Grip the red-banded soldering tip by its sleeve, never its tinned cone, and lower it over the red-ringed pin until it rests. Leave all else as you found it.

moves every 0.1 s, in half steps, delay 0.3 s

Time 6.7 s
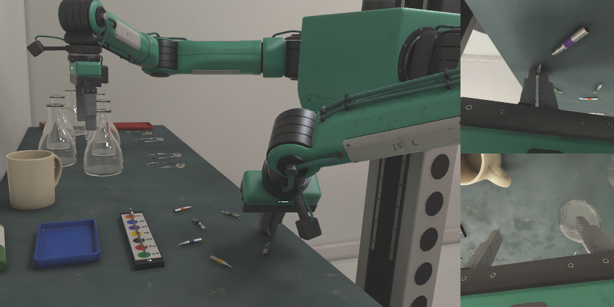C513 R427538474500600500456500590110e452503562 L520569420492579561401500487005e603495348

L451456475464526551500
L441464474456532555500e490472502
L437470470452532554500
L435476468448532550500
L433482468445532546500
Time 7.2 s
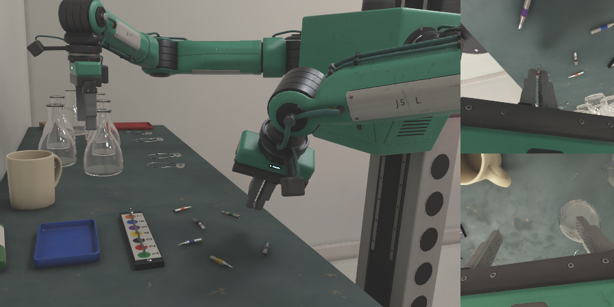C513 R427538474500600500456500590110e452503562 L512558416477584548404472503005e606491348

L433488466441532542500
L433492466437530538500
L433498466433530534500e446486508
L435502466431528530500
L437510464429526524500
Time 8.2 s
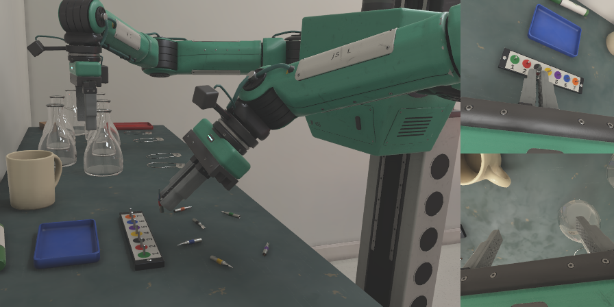C513 R427538474500600500456500590110e452503562 L477554398430570485460479589005e585485352

L502510500
hold
hold
hold
L500504498
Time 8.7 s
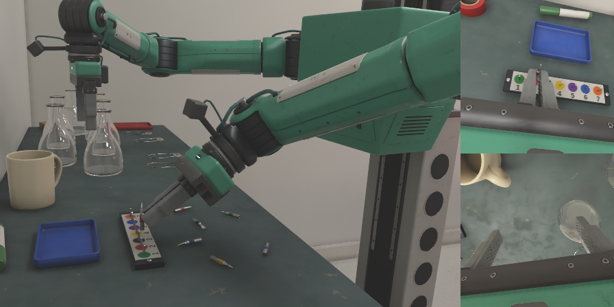C513 R427538474500600500456500590110e452503562 L472559395426561473466500594005e577488354

L500510496
hold
L502502500
hold
hold
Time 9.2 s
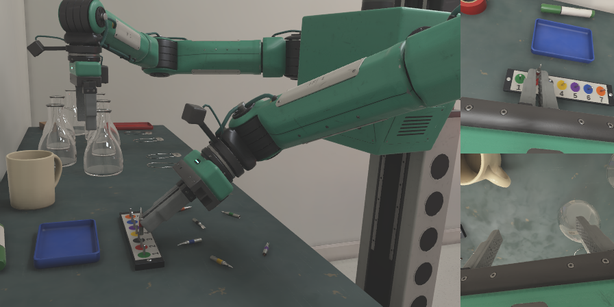C513 R427538474501600500456500590110e452503562 L472561394426561473466500594005e577489354

hold
L500500500
L500502500
L500504502
L502504502
L502506502
L502508502
L502512502500502498500
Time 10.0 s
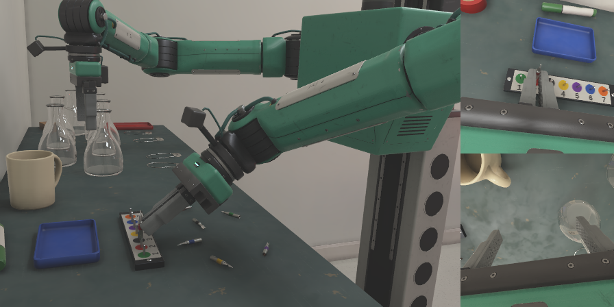C513 R427538474500600500456500590110e452503562 L472561394426561473466500594005e577490354

L502516502
L500500500500500500500
hold
hold
hold
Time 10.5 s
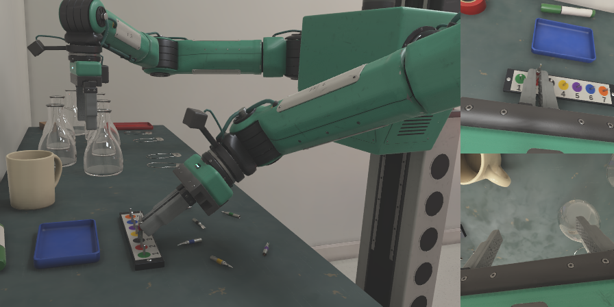C513 R427538474500600500456500590110e452503562 L472562394425560473466500594005e577491353

hold
L502498502
L504498504
hold
L504500502
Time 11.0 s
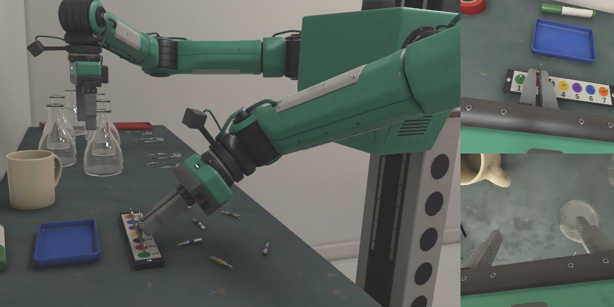C513 R427538474500600500456500590110e452503562 L472562394425560473466500594005e577491353

L502502502
L502504502
L502506502
L502506502
L502506502
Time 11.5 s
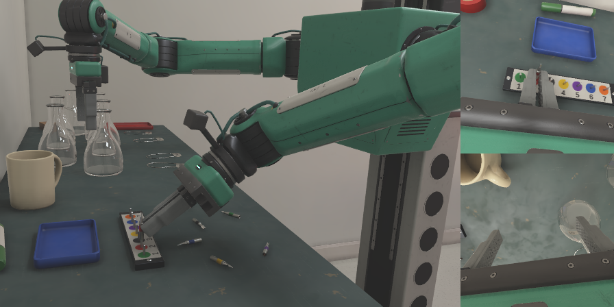C513 R427538474500600500456500590110e452503562 L472562394425560473466500594005e577491353

L502506502
L502508502
L502508502
L502506502
hold
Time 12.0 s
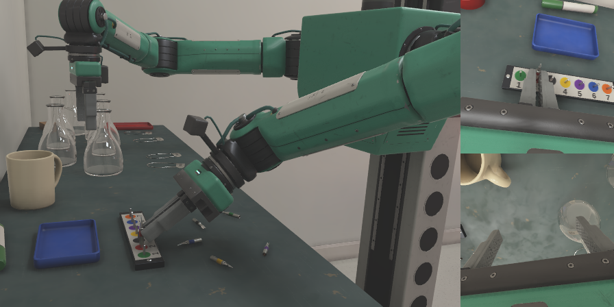C513 R427538474500600500456500590110e452503562 L472564394425560473466500594005e577492353

hold
L502502502500500498510
L502502502500500498509
L500500500
hold
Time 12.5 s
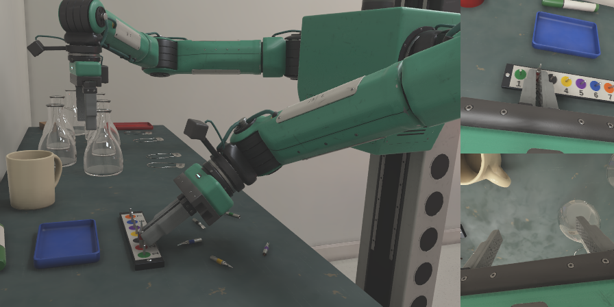C513 R427538474500600500456500590110e452503562 L472565395425560473466500594005e576494353

L506490504
L518478507
L528454511
L532428513e528464495
L528412511500500500540e530450497
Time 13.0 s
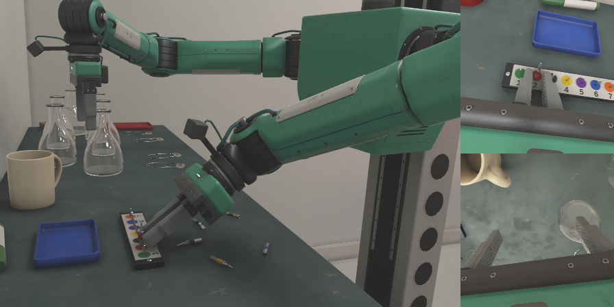C513 R427538474501600500456500590110e452503562 L473565395425560473466500594014e576493353

L520412507500500500540e524452501
L510426506500500500530e518462501
L504450502e510476502
L502472500e504488502
hold
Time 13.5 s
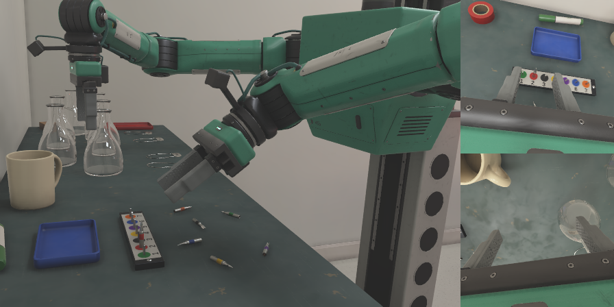C513 R427538474500600500456500590110e452503562 L480546397425560473466500594054e584484352

hold
hold
hold
hold
hold
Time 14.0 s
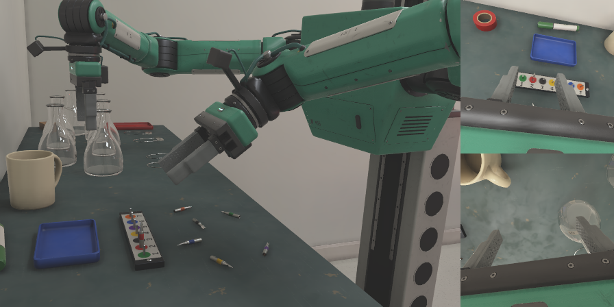C513 R427538474501600500456500590110e452503562 L480541397425560473466500594055e586480352

hold
hold
hold
hold
hold
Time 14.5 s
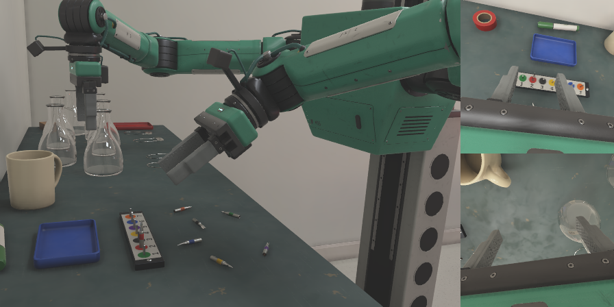C513 R427538474500600500456500590110e452503562 L480541397425560473466500594055e586480352

done
